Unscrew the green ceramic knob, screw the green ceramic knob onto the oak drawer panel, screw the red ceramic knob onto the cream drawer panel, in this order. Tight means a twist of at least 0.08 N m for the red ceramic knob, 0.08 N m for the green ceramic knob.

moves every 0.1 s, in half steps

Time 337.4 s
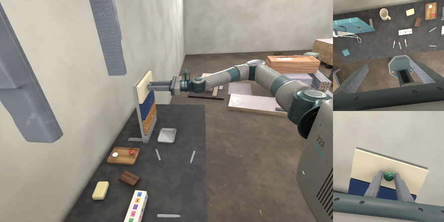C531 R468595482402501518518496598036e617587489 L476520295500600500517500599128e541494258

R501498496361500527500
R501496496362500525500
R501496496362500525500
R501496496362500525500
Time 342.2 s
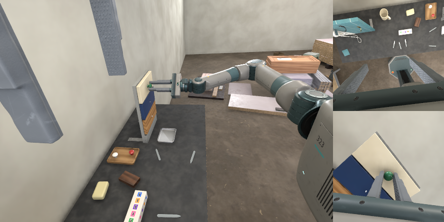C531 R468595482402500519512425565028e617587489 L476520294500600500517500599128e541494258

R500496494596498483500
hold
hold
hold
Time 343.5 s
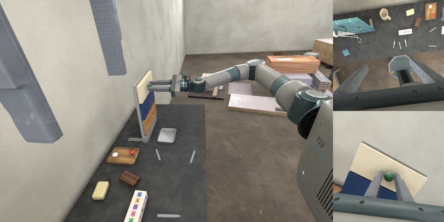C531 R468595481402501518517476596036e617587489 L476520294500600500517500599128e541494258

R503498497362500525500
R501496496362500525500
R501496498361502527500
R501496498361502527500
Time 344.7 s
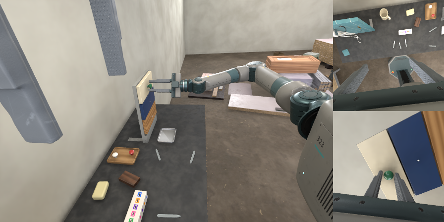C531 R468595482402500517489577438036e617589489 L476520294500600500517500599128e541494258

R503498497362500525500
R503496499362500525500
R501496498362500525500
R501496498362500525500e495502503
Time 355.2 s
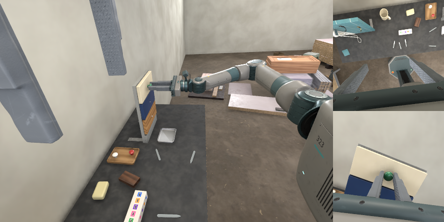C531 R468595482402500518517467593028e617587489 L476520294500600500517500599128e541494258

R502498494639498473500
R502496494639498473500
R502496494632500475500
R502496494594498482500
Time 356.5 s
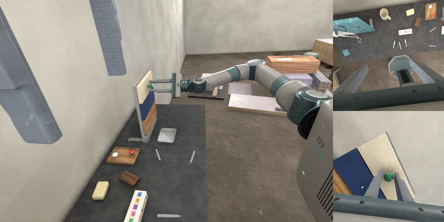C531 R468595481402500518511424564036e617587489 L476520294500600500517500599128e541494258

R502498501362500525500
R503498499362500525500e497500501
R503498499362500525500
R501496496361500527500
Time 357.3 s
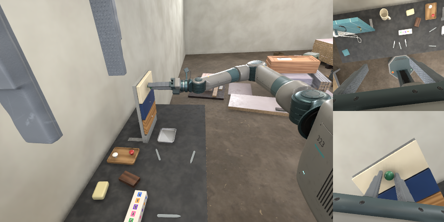C531 R468595481401500517512572569036e617588489 L476520294500600500517500599128e541494257

R503496497362500525500
R501496496362502525500
R501496496362502525500e496500501 Le494504504
R501496496361500527500
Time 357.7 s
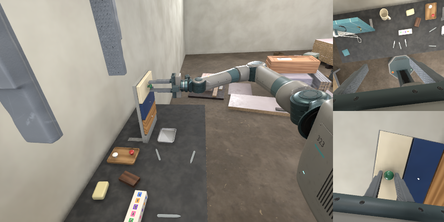C531 R468595481402500517499600494036e617589489 L476520294500600500517500599128e541494257

R503496499361500527500
R503498499361500527500
R503498499362500525500
R501498496362500525500
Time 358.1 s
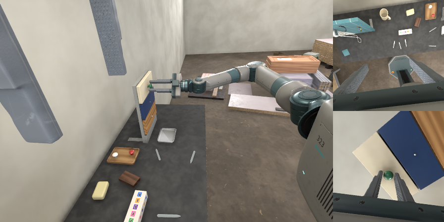C531 R468595482402500518487570430036e618590489 L476520294500600500517500599128e541494257

R501496496362500525500
R501498496362500525500
R503496499361500527500e497502501
R503498499361500527500
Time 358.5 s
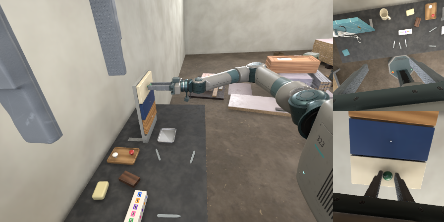C531 R468595481402500518482485403036e617590489 L476520294500600500517500599128e541494257

R503496499361500527500
R503498497371500524500
R501498496407500516500
R501496496451500509500
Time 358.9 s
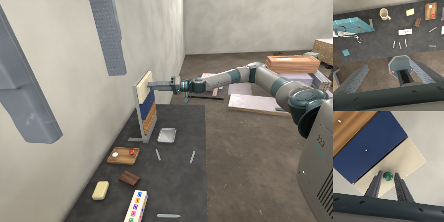C531 R469595481402500518489421440036e618591489 L476520294500600500517500599128e541494257

hold
R503498499496500501463
hold
hold
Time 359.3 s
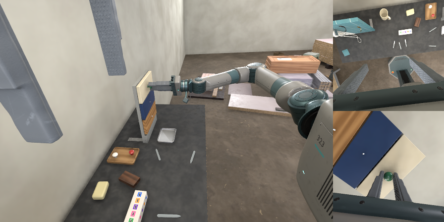C531 R468595482402500518490416447029e618591489 L476520294500600500517500599128e541494257

R501494496
R501494496509500499500
R501494496547500492500
R501494496591500485500
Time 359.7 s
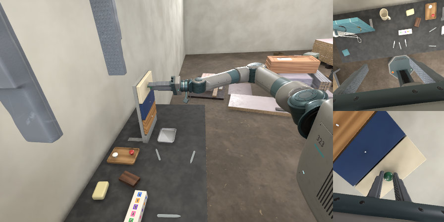C531 R468595482402500518488425435028e618591489 L476520295500600500517500599128e541494257

R501494496622500478500
R501492496634500476500
R502492494638498475500
R502492494638498475500
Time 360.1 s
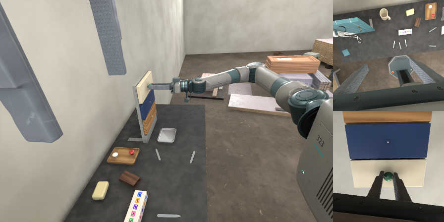C531 R469596482402500518482494402028e618591489 L476520295500600500517500599128e541494257

R502492494638498475500
R502492494638498475500
R501492492640498476500e496490501 Le494504506
R501492492640498476500
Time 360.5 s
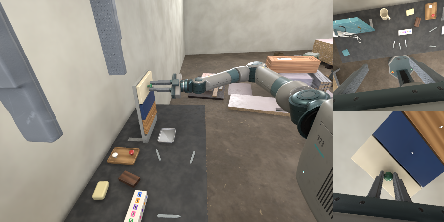C531 R469595482402500519487569429028e618590489 L476520295500600500517500599128e541494257

R501492492641496474500
R501494490641496474500
R501494490641496474500
R501494490639498473500
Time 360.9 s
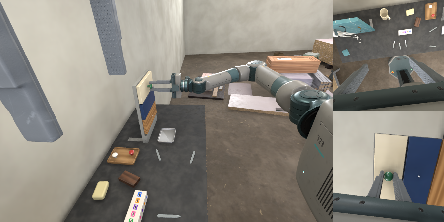C531 R469595482402500518501600504028e618588489 L476520295500600500517500599128e541494257

R501496490639498473500
R501496490639498473500
R501496490639498473500
R501496490639498473500
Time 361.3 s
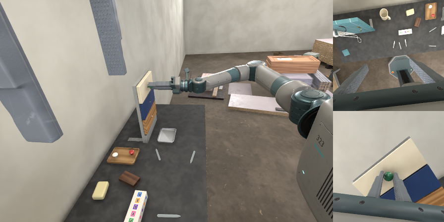C531 R469595482402500519514565575028e618588489 L476520294500600500517500599128e541494257

R501498492639498473500
R501498492639498473500
R501498492639498473500
R501498492639498473500
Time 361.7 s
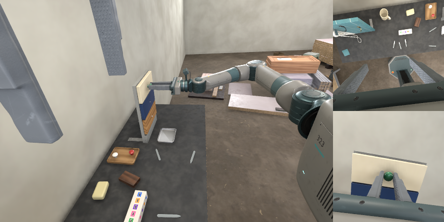C531 R469595482402500519518487597028e617588489 L476520294500600500517500599128e541494257

R500498494639498473500e496490501 Le494504506
R502498494639498473500
R502498494639498473500
R502498494632498475500
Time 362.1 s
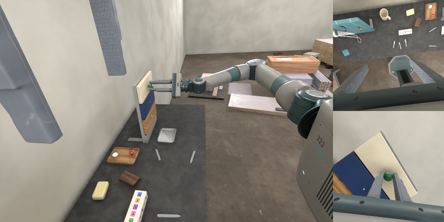C531 R469595482402500519511418557028e617586489 L476520294500600500517500599128e541494257

R502496494594498482500
hold
R501496496
hold
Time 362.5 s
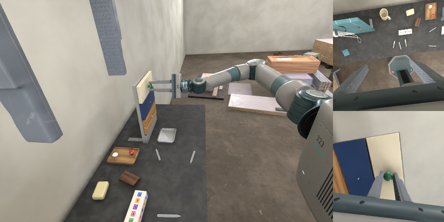C531 R469595482402500518505404529028e617586489 L476520295500600500517500599128e541494257

R501496496503500499500
hold
hold
hold
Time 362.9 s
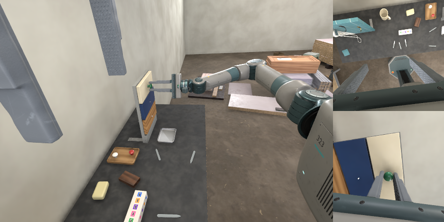C531 R469595482402500519505404528028e617586489 L476520294500600500517500599128e541494257

R501496496455498509515
R501496496408498517508
R503498499375500523500
R503498499364500524500
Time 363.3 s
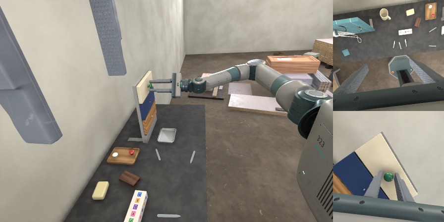C531 R468595481402500518513431571036e617587489 L476520294500600500517500599128e541494257

R503498499364500525500
R503498499362500525500
R503496499362502525500
R503496497362502525500
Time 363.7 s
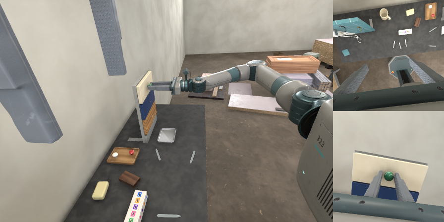C531 R469595482402501518518507598036e618588489 L476520294500600500517500599128e541494257

R501496496361502527500
R501498496361500527500e496500501 Le494504504
R501498498361500527500
R503496499361500527500
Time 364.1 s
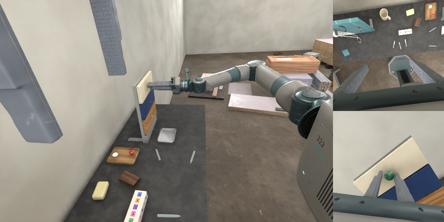C531 R468595481402500517511579561036e618588489 L476520294500600500517500599128e541494257

R503496497362500525500
R503496497362500525500
R501496496362500525500
R501498498362500525500
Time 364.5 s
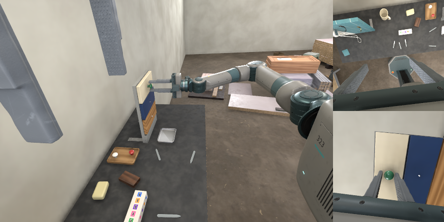C531 R469595481401500517497599484036e618589489 L476520294500600500517500599128e541494257

R501498498362502525500
R503498499362502525500
R503496497361500527500
R503496497361500527500e497502501
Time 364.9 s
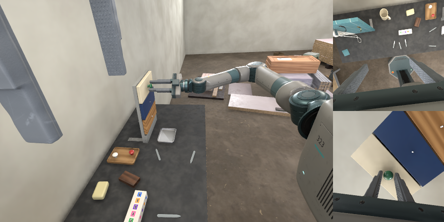C531 R469595481402500518485554417036e618590489 L476520294500600500517500599128e541494257

R501496496361500527500
R501498496362500525500
R501498496362500525500
R503498499362500525500
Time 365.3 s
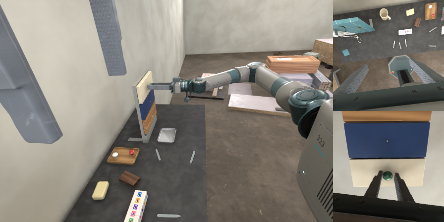C531 R469595481402500518482485403036e618590489 L476520294500600500517500599128e541494257

R503496499361500527500
R503496499370500525500e496502501
R501496498408500519500 Le496506511
R501496496451500509500
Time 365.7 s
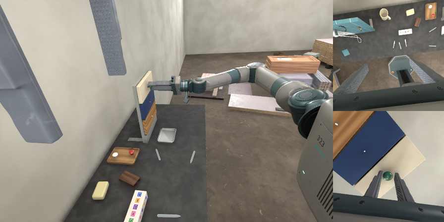C531 R469595481402500518490419443036e618591489 L476520294500600500517500599128e541494257

hold
R503496499496500501463
R503496499
hold
hold
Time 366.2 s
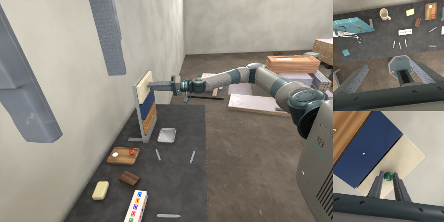C531 R469595482402500518490416446028e618591489 L476520294500600500517500599128e541494258

R501494496509500499500
R501494496547500492500
R503494497589500485500
R503494497621500478500e496492501
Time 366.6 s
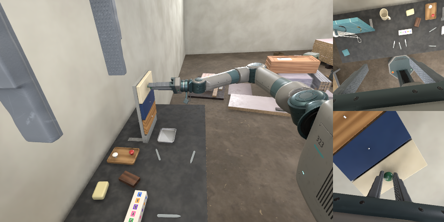C531 R469595482402500518486438423028e618591489 L476520295500600500517500599128e541494258

R504492495634500476500 Le494504506
R504492495638500475500
R504492495640498476500e497494501
R504492493640498476500 Le493504508
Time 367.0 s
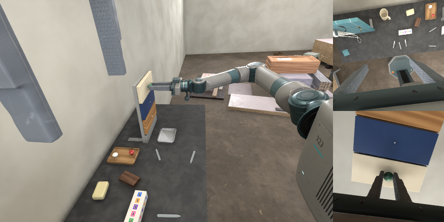C531 R469596482402500518482515403028e618590489 L476520295500600500517500599128e541494258

R504492493640498476500
R505492491638498475500
R505492491638498475500
R505492491638498475500
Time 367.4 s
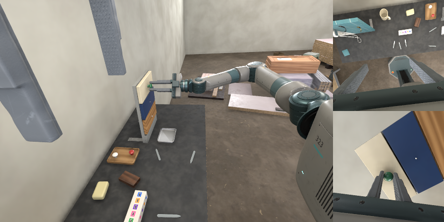C531 R469595482402500519490583445028e618590489 L476520295500600500517500599128e541494258

R503494490641496474500e498490499 Le492504506
R506494489641496474500
R506494489641498474500
R506496489639498473500
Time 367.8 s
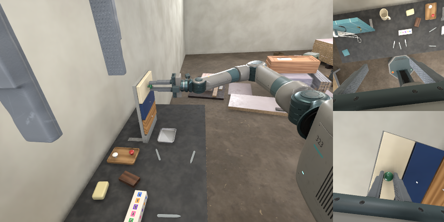C531 R469595482402500518505597524028e618588489 L476520295500600500517500599128e541494257

R506496489639498473500
R506496489639498473500
R506498489639498473500
R506498489639498473500
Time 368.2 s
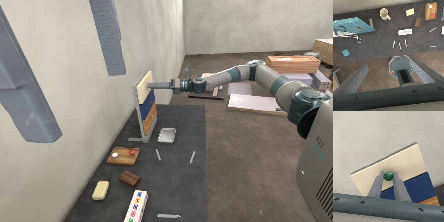C531 R469595482402500518516547587028e618588489 L476520294500600500517500599128e541494257

R507498490639498473500
R507498492639498473500
R507498492639498473500
R507498492639498473500
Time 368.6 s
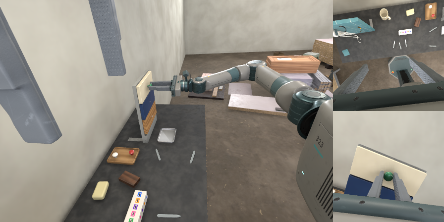C531 R469595482402500518517466593028e618588489 L476520294500600500517500599128e541494257

R509498492637498473500
R509498492638498475500
R509498492632498475500e500490500 Le494504506
R508496494594498482500
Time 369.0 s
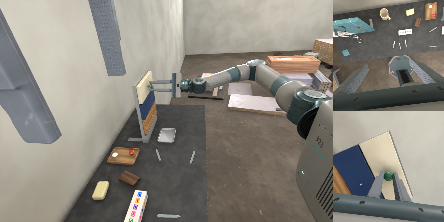C531 R469595482402500518508410542028e618587489 L476520294500600500517500599128e541494257

R508496494
hold
hold
hold
R508496494500500500500
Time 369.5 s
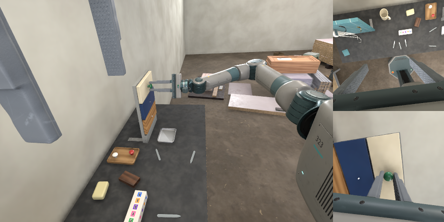C531 R469595482402500518505404528028e618586489 L476520294500600500517500599128e541494257

hold
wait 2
R508496494453500508515
R508496494408500517508
R508496496375500523500
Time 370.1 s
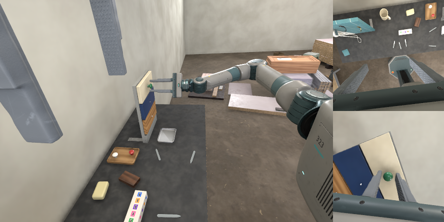C531 R470595481402500518510418556036e618586489 L476520294500600500517500599128e541494257

R503500499364500525500
R498500499362500525500
R499500497362500525500
R501498498361500527500
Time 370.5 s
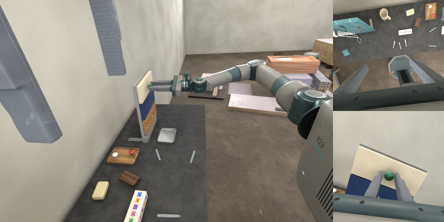C531 R469595481402501518517486598036e618587489 L476520295500600500517500599128e541494258

R503496497361500527500
R503496499361500527500
R501496498362500525500
R501498498362500525500
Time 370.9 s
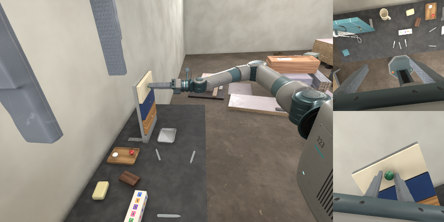C531 R469595481401500517513564576036e619588489 L476520294500600500517500599128e541494258

R501498496362500525500
R501498496362502525500e493500502
R501496498362502525500
R501496498361502527500
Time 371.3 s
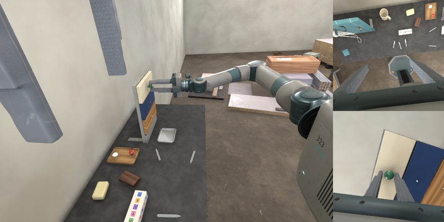C531 R469595481402500517501600504036e618588489 L476520294500600500517500599128e541494257

R501498498361500527500
R501498498361500527500
R501496498362500525500
R501496498362500525500
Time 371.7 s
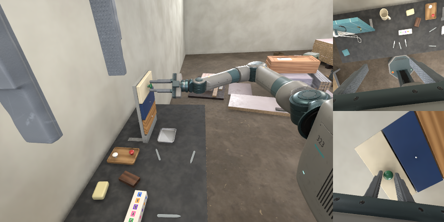C531 R469595481402500518487570430036e618589489 L476520294500600500517500599128e541494257

R501496496362500525500
R501498496362500525500e496500501 Le494504504
R501498498361500527500
R503494499363500527500
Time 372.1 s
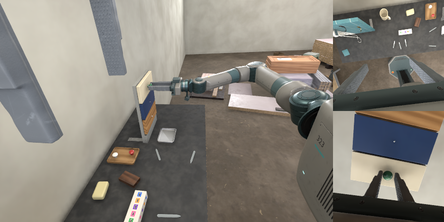C531 R469595481402500518482495402036e618590489 L476520294500600500517500599128e541494257

R503498499362500525500
R501496498362500525500
R501498498368500525500
R501498498408500519500
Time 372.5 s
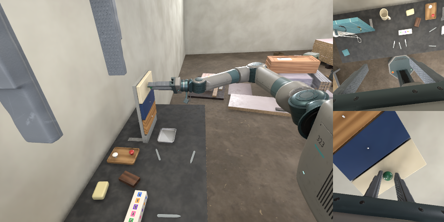C531 R469595481402500518488425435036e618591489 L476520294500600500517500599128e541494257

R501498496451500509500
hold
R503496497496500501463
hold
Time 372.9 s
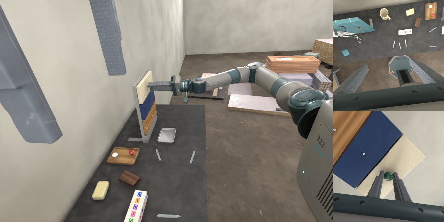C531 R469595482402500518490416446029e618591489 L476520294500600500517500599128e541494257

hold
hold
R501494496509500499500
R501494496547500492500
R503494497589500485500
